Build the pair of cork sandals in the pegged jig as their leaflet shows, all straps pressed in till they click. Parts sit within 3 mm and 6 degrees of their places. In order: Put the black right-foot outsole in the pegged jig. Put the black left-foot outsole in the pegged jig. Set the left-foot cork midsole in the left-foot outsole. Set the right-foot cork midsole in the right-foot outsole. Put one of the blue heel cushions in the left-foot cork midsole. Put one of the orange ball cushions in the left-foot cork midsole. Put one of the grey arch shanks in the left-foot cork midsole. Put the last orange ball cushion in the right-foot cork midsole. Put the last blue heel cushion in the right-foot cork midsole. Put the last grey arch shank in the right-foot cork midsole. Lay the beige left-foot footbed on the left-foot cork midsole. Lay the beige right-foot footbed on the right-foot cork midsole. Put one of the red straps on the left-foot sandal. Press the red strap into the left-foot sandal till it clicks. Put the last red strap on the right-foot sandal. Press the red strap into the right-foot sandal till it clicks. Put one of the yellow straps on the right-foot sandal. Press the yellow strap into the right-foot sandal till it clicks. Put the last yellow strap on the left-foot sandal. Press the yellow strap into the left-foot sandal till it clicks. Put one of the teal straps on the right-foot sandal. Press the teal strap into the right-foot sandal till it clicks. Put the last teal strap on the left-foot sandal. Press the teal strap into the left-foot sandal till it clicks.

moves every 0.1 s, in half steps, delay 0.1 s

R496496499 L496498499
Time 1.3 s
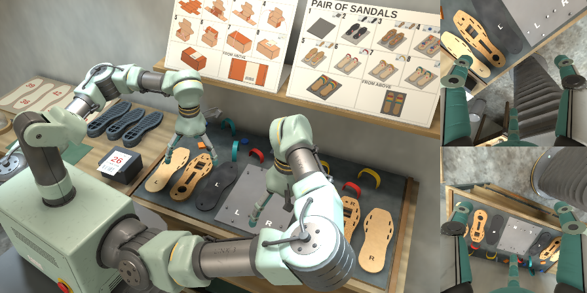C541 R533689411500600500417500556142t500418647i571541647m429541647e533630340 L474702481500600500583500444142t500582647i571459647m429459647e410654507

hold
R499496497
R504496493502502501500
R512496489504502501500
R518496483506504502500
R522496478508504503500e498516474
R527498475508504503500
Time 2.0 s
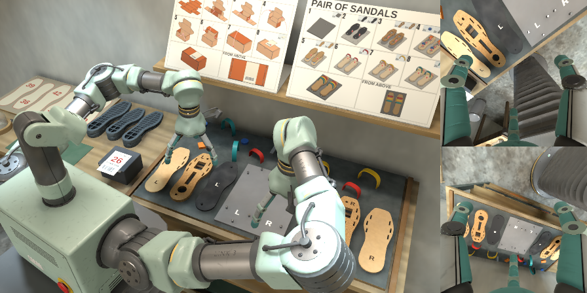C541 R535688410499600502418498557142t500418647i571541647m429541647e533632338 L474702481500600500583500444142t500582647i571459647m429459647e410654507

R531500470509504505500
R534504467511504506500e500534462
R537508466512504508500e499542458
R539512465514504509500e499548458
R539516465516502510500e503558461
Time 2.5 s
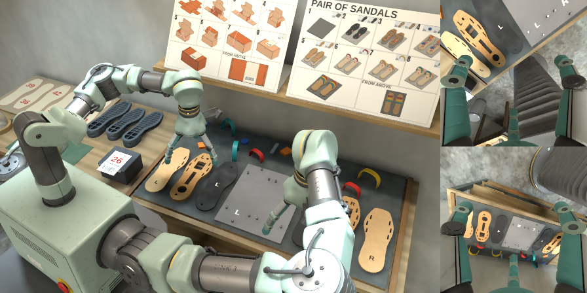C541 R542689404495599509420491559142t500418647i571541647m429541647e533639329 L474702481500600500583500444142t500582647i571459647m429459647e410654507

R539524467515500511500e505566461
R535530470517498512500e507574466
R533538477518496515500e508574475
R530546485518492515500e510580482
R525552496518488515500e515586494
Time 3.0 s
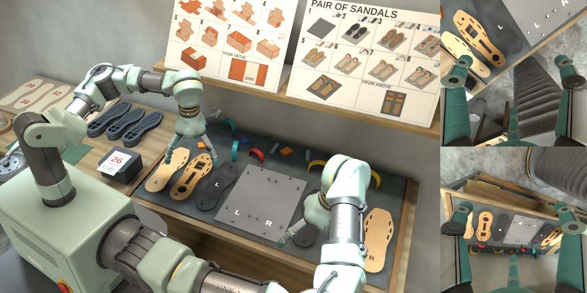C541 R550695398487597521421477557142t500418647i571541647m429541647e533653321 L474701481500600500583500444142t500582647i571459647m429459647e410654507

R521556507520484515500e519590506
R514558520521482513500e523590520
R507558534521478513500e525592532
R501558547519472513500e528592548
R494552561518468510500e531582563
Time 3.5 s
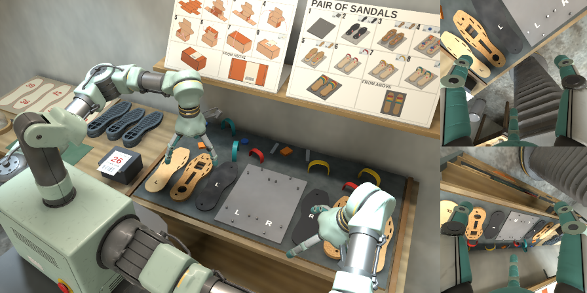C541 R555706401473591533419460543142t500418647i571541647m429541647e537671322 L474702481500600500583500444142t500582647i571459647m429459647e410654507

R490548575516464508500e533572579
R485540588516462503500e533564591
R480528597516458501500e532546599
R476518602515458499500e529534607
R474508603512456496500e528516613
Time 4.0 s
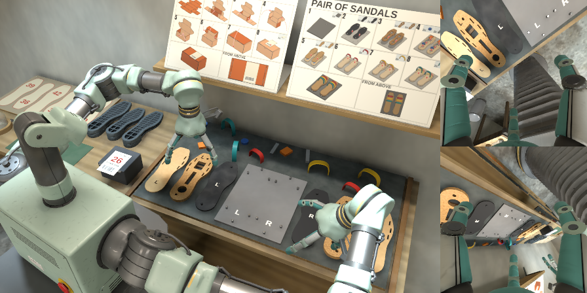C541 R554716416459584535414451516142t500418647i571541647m429541647e543685337 L474701481500600500583500444142t500582647i571459647m429459647e410654507

R472500602510456491500e524502616
R473490600506456487500e520486616
R476484597503460484500e515472613
R482480591500464481500e510464613
R490478581495472477500e505452603
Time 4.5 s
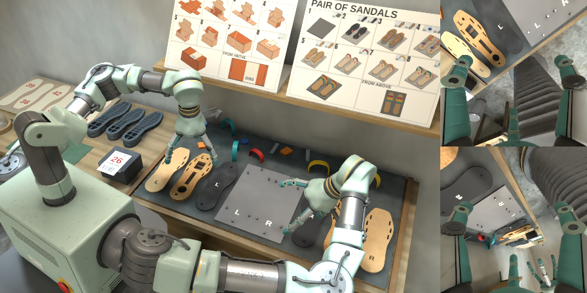C541 R549717437454585526411456485142t500418647i571541647m429541647e548685360 L474702481500600500583500444142t500582647i571459647m429459647e410654507

R499478571492480474500e500448593
R511478561486490472500e497442585
R522480547485498470500e492440575
R532480538483504469500e490442566
R537480527483510469500e488444553
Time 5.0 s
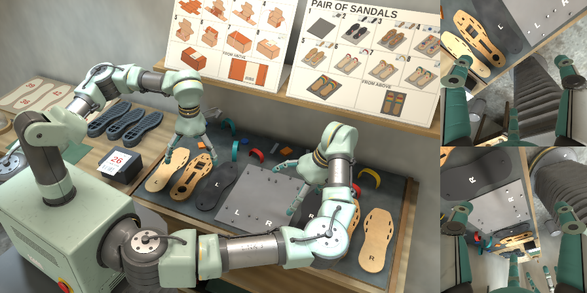C541 R550714452466593514408471475142t500418647i571541647m429541647e548675378 L474702481500600500583500444142t500582647i571459647m429459647e410654507

R542478520483512469500e487448551
R542478512485514470500e488456542
R540476507488514473500e489460534
R537478504489514475500e489468528
R531478502492514478500e490470524
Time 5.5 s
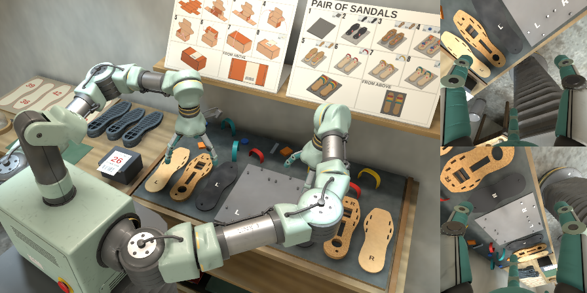C541 R560710456488599504402488485142t500418647i571541647m429541647e546664387 L474702481500600500583500444142t500582647i571459647m429459647e410654507

R525480500493512483500e490476522
R517484499496508486500e493482515
R511488499497504491500
hold
hold
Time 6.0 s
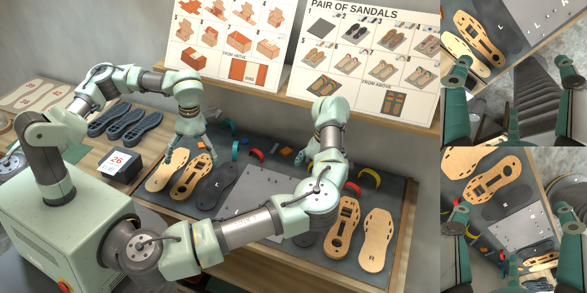C541 R566707456500600500400500492142t500418647i571541647m429541647e545659389 L474701481500600500583500444142t500582647i571459647m429459647e410654507

hold
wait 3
R492494497
hold
R492494497
hold
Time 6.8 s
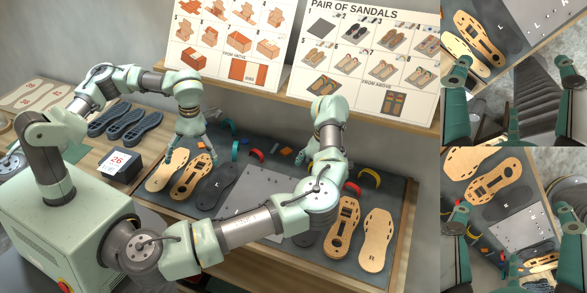C541 R566706456501600499400501492142t500418647i571541647m429541647e545658389 L474702481500600500583500444142t500582647i571459647m429459647e410654507

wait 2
R496500499 L498500499
R496508499e499512510 L498508499e503512499
R496522499e499526510 L496522499e503526499
R496536499e497542509 L496538499e503542499
R496550499e499554510 L496550499e502556501
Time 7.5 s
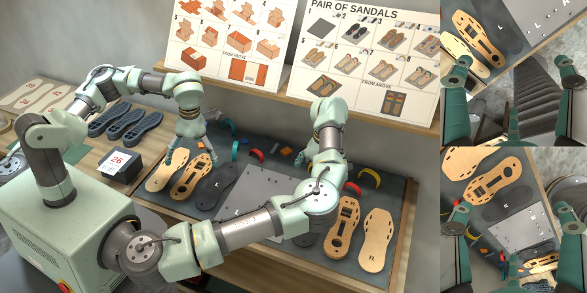C541 R566709456501600499400501492142t500418647i571541647m429541647e545660389 L474704481500600500583500444142t500582647i571459647m429459647e410655507

R496560499e499562508 L498562499e502562501
R496562499e499562508 L496562499e502564501
R496558499e499560508 L496558499e502560501
R496548499e497554509 L496548499e502554501
R496544499e499552510 L498546499e503552499
